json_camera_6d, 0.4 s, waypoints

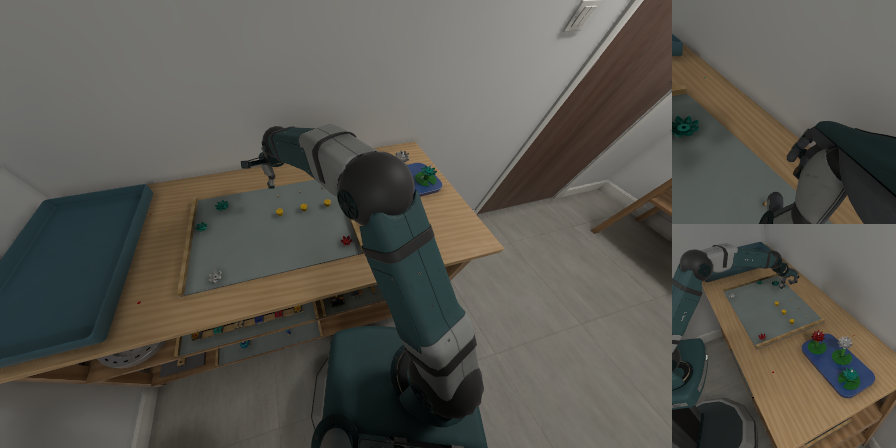R -232 -148 766, -17 65 74, -37 -74 56, 29, tips 16 16 107, 16 78 108, 6 44 74. Camera 615, 0 -61 -80
{"arm": {"position": [-0.232, -0.148, 0.766], "rotation": [-0.916, 0.177, -0.361, -0.366, -0.740, 0.565], "gripper": 0.029, "thumb": [0.016, 0.016, 0.107], "index": [0.016, 0.078, 0.108], "middle": [0.006, 0.044, 0.074]}}

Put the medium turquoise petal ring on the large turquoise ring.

{"arm": {"position": [-0.392, -0.091, 0.779], "rotation": [-0.841, 0.275, -0.466, -0.512, -0.686, 0.518], "gripper": 0.029, "thumb": [0.016, 0.016, 0.107], "index": [0.016, 0.078, 0.107], "middle": [0.006, 0.044, 0.074]}}
